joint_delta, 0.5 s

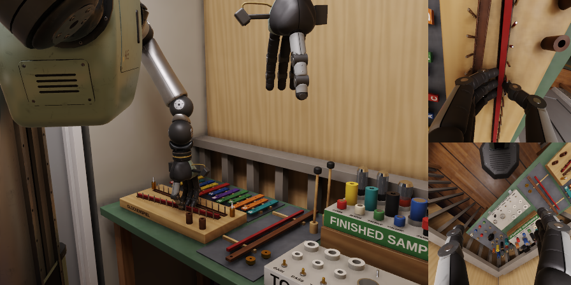R joints 132 18 -105 117 -71 35 99, 410 -33 466, 0 0 -100, 0 100 0, 126, tips 0 -75 145, 23 74 147, 0 74 147, -23 74 147. L joints 65 95 -126 119 -31 -22 153, 192 461 50, 1 -2 -100, -61 -80 1, 6, tips 0 13 145, 23 -10 147, 0 -10 147, -23 -10 146. Torso joints 913. Base. Camera 251 -706 531, 3 97 -24, 100 -4 -3

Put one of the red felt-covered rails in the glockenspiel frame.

R500499500500500500500500 L497503499497506503494494t500492497i500504498m500505498r500504498 B500500500
